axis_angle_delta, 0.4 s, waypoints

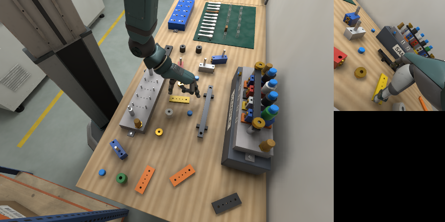R 464 178 36, 13 -3 -99, 88 47 10, 64, tips 15 -7 124, 15 101 125, 6 43 74. Base. Camera 679 -115 524, -37 34 -86, 73 68 -5

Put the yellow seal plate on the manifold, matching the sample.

position: -0.8 -1.5 -0.1; rotation: -0.73 0.13 0.67 11.5; gripper: 6.4; thumb: 0.0 0.0 0.0; index: 0.0 0.0 0.0; middle: 0.0 0.0 0.0
base: 0.0 0.0 0.0
